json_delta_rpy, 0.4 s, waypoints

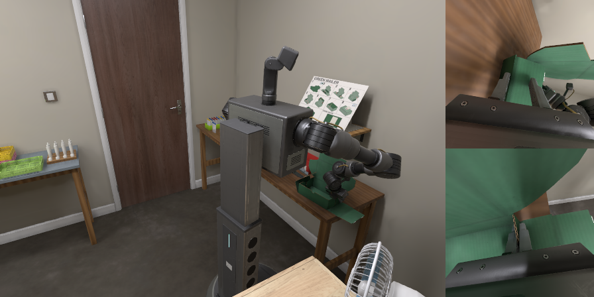R 490 -197 26, 56 -5 -83, -9 -100 0, 2. L 475 47 85, 48 -72 -50, -5 -59 80, 41. Base. Camera -824 -777 928, 56 72 -41, 78 -62 -1

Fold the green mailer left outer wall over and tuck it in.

{"right": {"position": {"x": -0.4, "y": 3.1, "z": -4.0}, "rotation": {"roll": -0.1, "pitch": -1.5, "yaw": 0.7}, "grip": 0.00}, "left": {"position": {"x": 4.8, "y": -36.6, "z": -22.7}, "rotation": {"roll": 17.0, "pitch": -0.9, "yaw": -0.2}}, "base": {"forward": -0.1, "left": 0.0, "turn_left": 0.0}}
